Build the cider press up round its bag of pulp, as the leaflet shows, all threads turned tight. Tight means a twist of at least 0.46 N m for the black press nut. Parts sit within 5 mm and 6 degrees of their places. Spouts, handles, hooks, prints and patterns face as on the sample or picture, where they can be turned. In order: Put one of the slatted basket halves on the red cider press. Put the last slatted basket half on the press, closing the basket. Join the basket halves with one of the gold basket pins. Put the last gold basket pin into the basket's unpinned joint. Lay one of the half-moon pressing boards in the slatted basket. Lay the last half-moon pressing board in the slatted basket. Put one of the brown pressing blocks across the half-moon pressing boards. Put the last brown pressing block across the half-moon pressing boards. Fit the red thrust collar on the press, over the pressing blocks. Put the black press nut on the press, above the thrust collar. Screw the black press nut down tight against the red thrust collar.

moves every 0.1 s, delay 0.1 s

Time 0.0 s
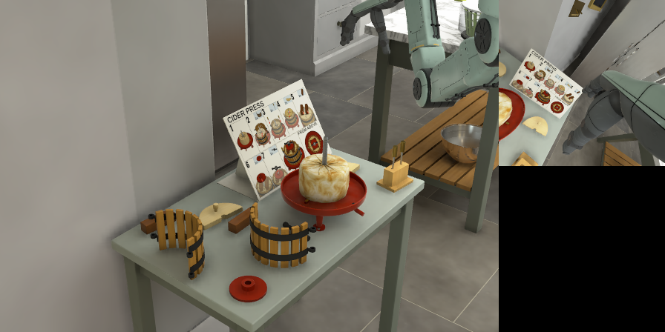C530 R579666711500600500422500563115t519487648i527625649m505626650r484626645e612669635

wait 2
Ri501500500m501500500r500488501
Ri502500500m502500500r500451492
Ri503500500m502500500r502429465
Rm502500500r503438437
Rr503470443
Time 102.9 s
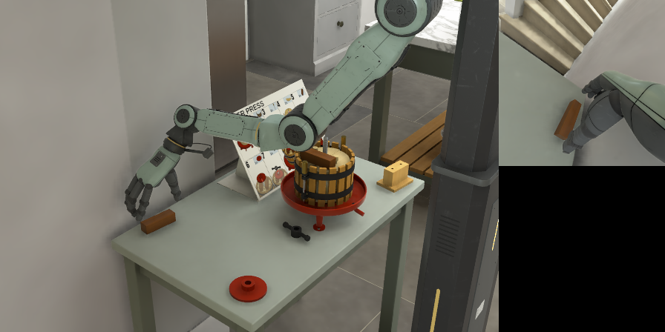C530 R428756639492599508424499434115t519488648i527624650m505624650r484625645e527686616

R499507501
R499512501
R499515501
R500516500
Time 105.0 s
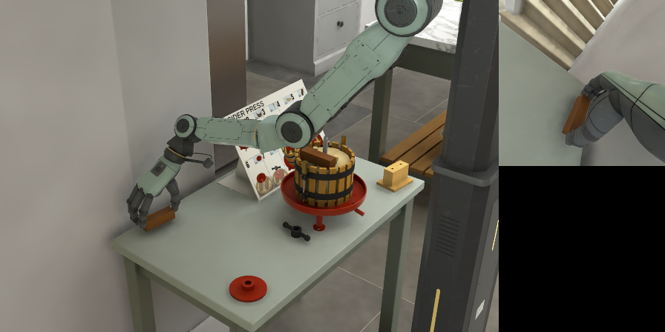C530 R428762639492599509424500434096t519500649i528615650m505616650r484610645e526685617

R511467507500505500500
R520471511500509500500
R526472514499512500500
R530470516499514499500
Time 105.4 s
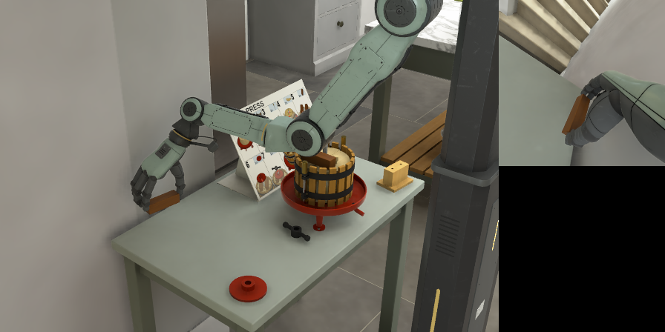C530 R432750641492599510421500438096t520500649i528615650m505615650r484610645e533690614

R533468518500515499500
R536468520500516499500
R538469521500517499500
R540472522500518499500
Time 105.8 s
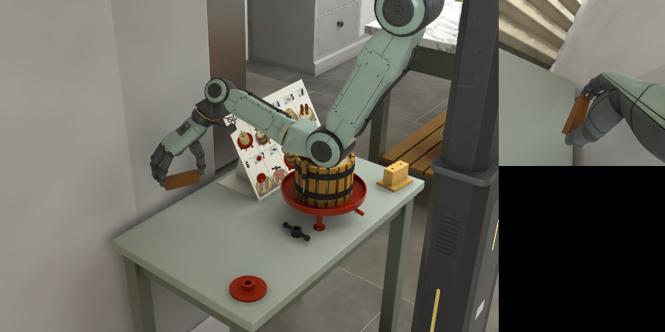C530 R445737648494599511410499456096t520500649i528615650m505615650r484610645e545696611

R541474523500519499500
R542477524500519499500
R543480525500520499500
R544482525500520499500
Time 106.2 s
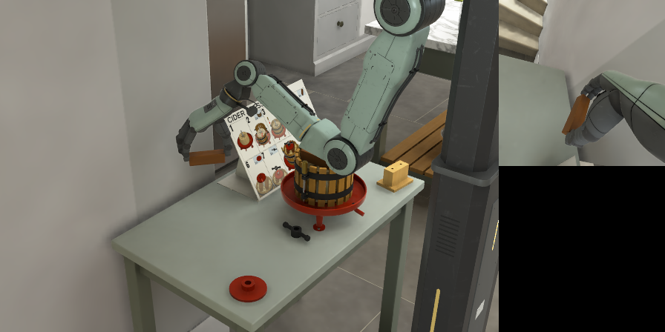C530 R466723658497599512401499486096t520500649i528615650m505615650r484610645e556700608

R545484525500520499500
R545484526500520499500
R545484526500521499500
R545484525500521499500
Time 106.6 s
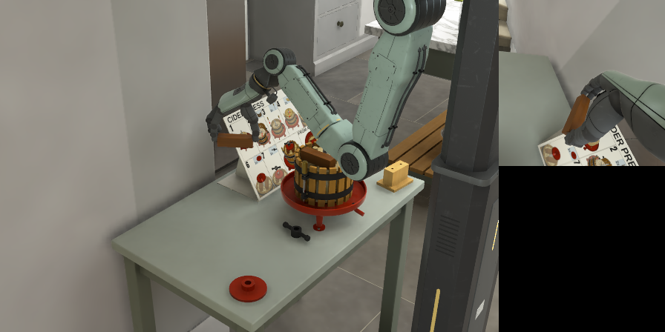C530 R486716669501599512401499516096t520500649i528615650m505615650r484610645e564702605

R545484526500520499500
R545485526500520499500
R543485525500520499500
R539486522500518498500
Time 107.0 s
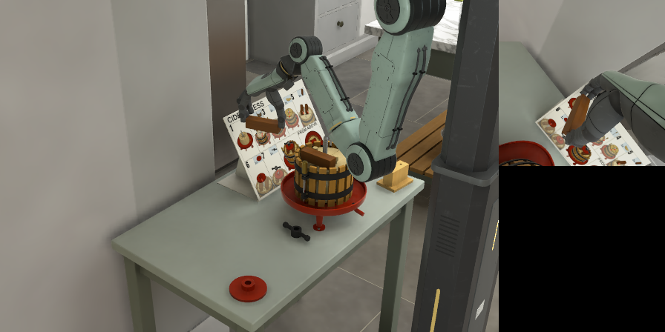C530 R506708679504599511411499546096t520500649i528615650m505615650r484610645e568702604

R532489519500515498500
R522492514500510499500
R513496508501506499500
R505498504501503499500
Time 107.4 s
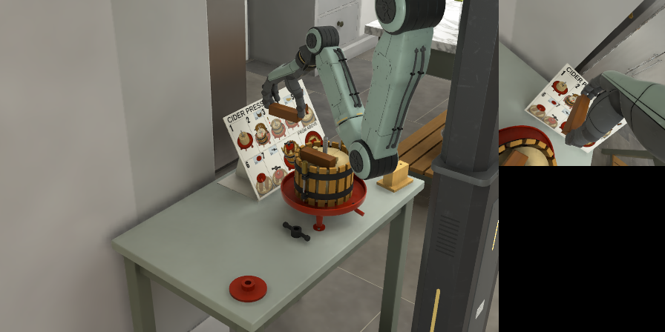C530 R520704686507599509423500564096t520500649i528615650m505615650r484610645e570702606

hold
R500500500
hold
B498500500
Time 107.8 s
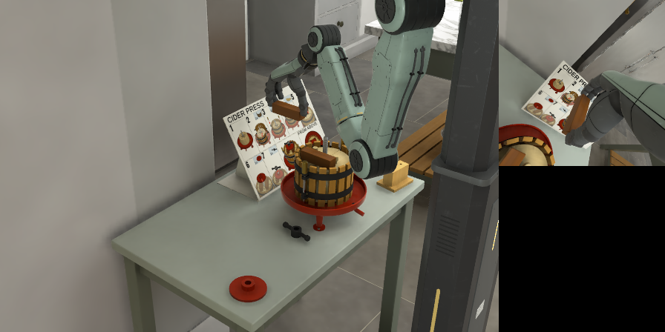C530 R522703687508599509425500566096t520500649i528615650m505615650r484610645e570702606

B490500500
B478500500
B465500500
B455500501
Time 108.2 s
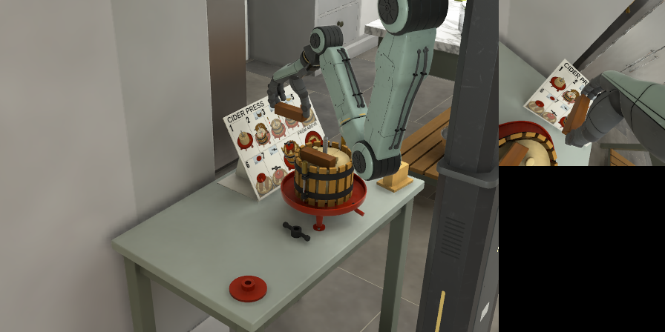C530 R524704686508599509425500566096t520500649i528615650m505615650r484610645e573702603

B450500501
B450500501
B453500501
B461500501
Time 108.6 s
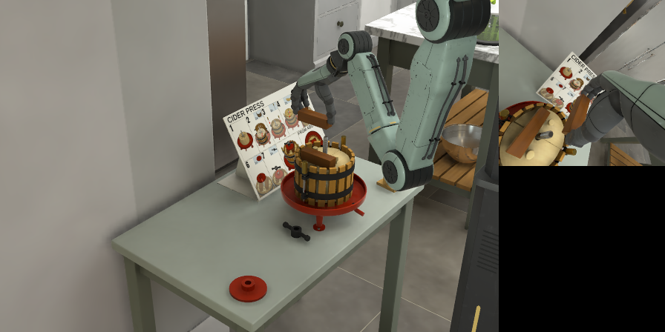C530 R540703673508599510425500566096t520500649i528615650m505615650r484610645e589702590

B473500500
B487500500
Rt502516501i499490501
hold
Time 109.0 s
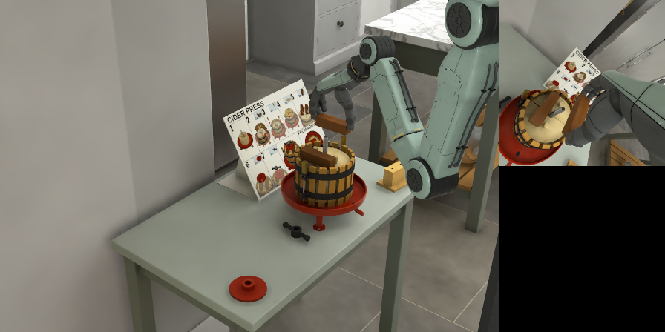C530 R552703662507599510425499566096t520500649i528615650m505615650r484610645e599702582

hold
hold
hold
hold
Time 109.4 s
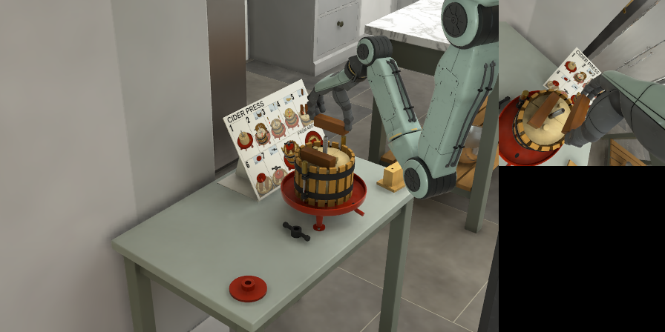C530 R551703663508599509425500566096t521500649i527615650m505615650r484610645e599702582

hold
Rt499516501m500495501
hold
hold
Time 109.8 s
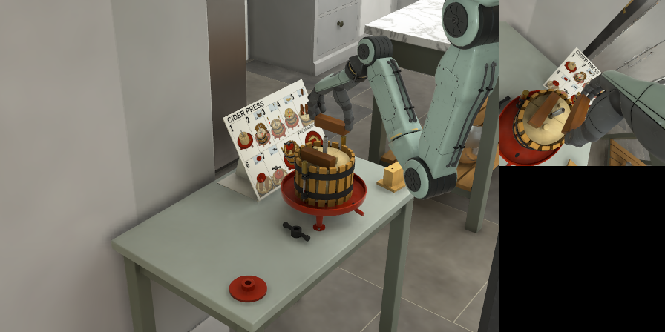C530 R551703663508599510425500566096t521500649i527615650m505615650r484610645e599702582

R500502500
R500506500
R500513500
R501518501
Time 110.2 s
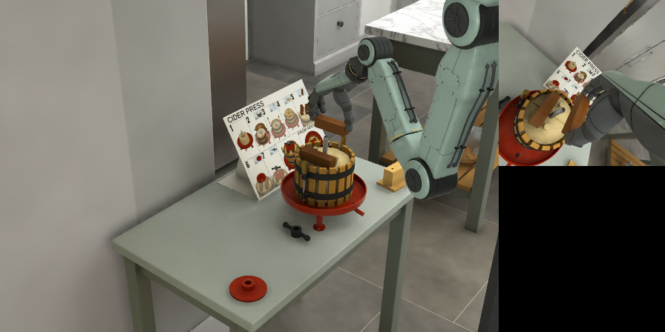C530 R551704663508599510425500566096t520500649i527615650m505615650r484610645e599702581

R501517501
R500512500
R500507500
hold
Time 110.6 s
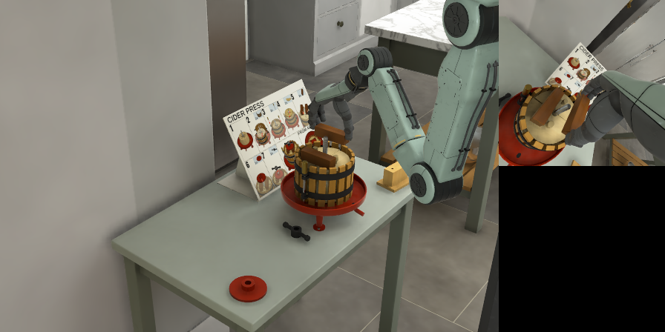C530 R551711663508599509425500566096t520500649i527615650m505615650r484610645e601703577

hold
R500503499
R500507499501500499500
R499513499502500499500
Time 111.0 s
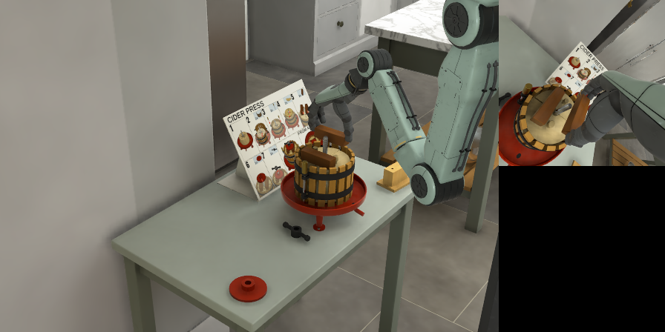C530 R551713663508599510425500566096t520500649i527615650m505615650r484610645e601703576

R499517499502500499500
R500518499
R501517499
R500513500
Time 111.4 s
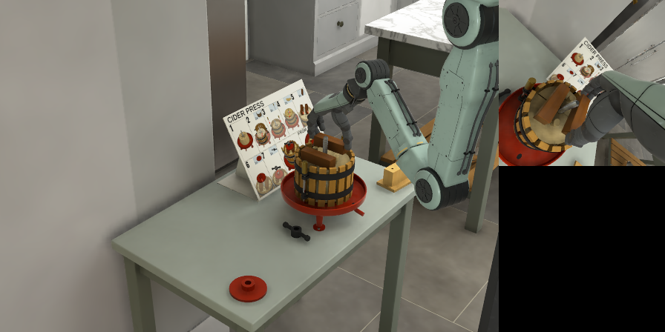C530 R551719663510599512425500566096t520500649i527615650m505615650r484610645e603703572

R500509500
R500505500
hold
hold
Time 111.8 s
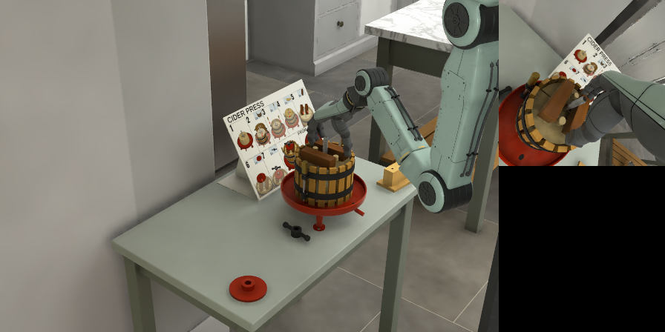C530 R551724663510599512425500566096t520500649i527615650m505615650r484610645e604704570

Rt499512501i501492501m500496500
Rt500504500i500497500m500499500
Rt500499500i500501500m500501500
Rr500501500
Ri500501500m500501500r500502500
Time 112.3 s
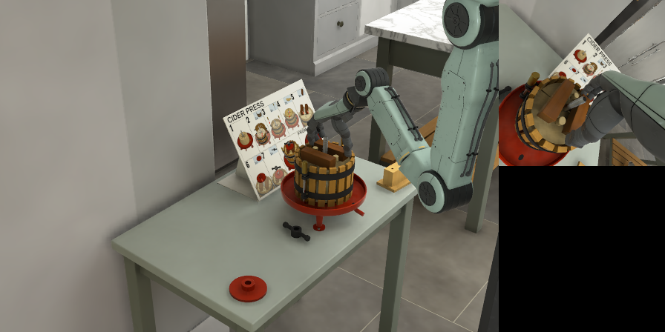C530 R551724663509599512425499566099t520498649i527616649m505616650r484610645e604704570

Rt500500501i500501500m500501500
Rt500497500i500503500m500503500r500504500
hold
Rt500497500r500503500
Rr500505500
Rt500499500i500499501m500499500r500505500
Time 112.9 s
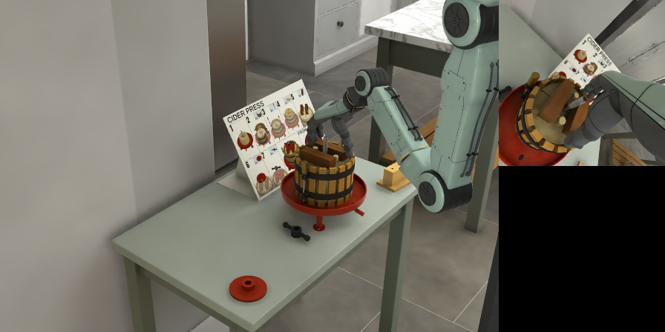C530 R551724663510599512425499566106t520494649i527619649m505619650r484615645e604704570

hold
hold
R500496500
R500490500
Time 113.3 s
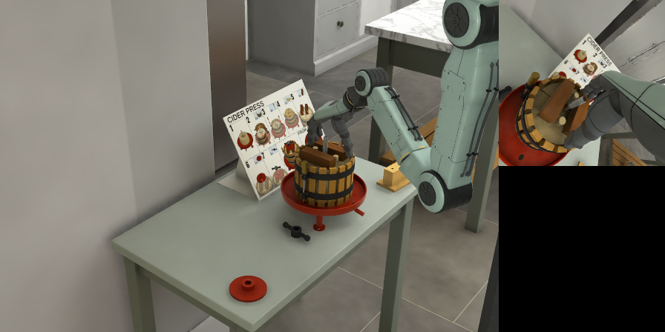C530 R551724663510599512425499566105t520494649i527619650m505619650r484619645e604704570

R500483500
R500479500
R500481500
R500487500
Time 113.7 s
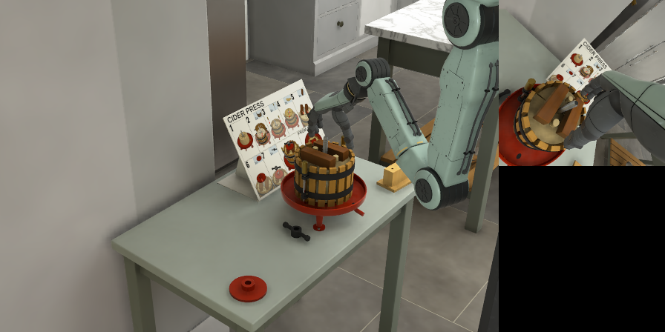C530 R551716663509599512425499566105t520494649i527618650m505619650r484619645e603703573

R500494500
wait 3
Rt500499500i501501500m501500500r500498500
Rt500497500i502503500m501502500r499479498
Rt500495499i503505499m502505500r501444480
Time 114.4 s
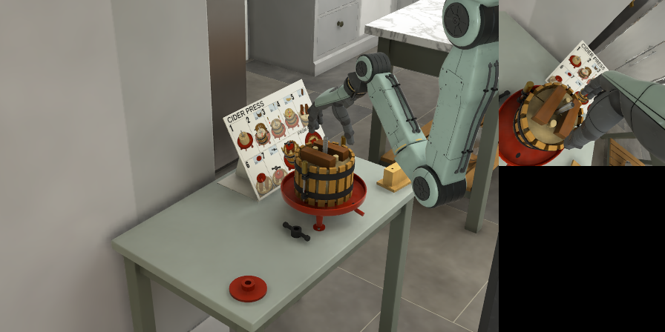C530 R551714663510599512425499566106t520494649i527619650m505619650r484619645e602703575

Rt500495499i503505499m502507500r502435452
Rt500496499m502505500r503454440
Rr502483455
hold
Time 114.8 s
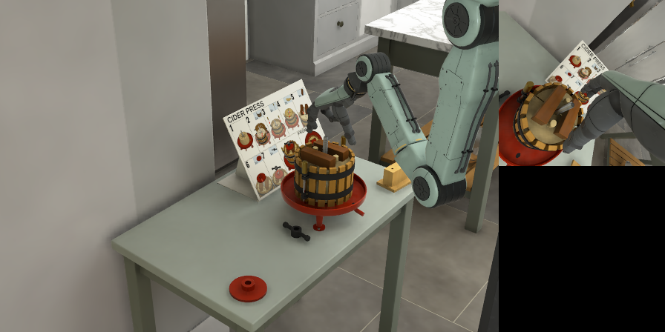C530 R551714663509599512425499566115t519488648i531625649m507625650r486551601e602703575

Rr500500494
R500499500t500501501i500498501m500499500
R500495500t500505501i500495500m500495499
R499491499t500508501i500492500m500492499
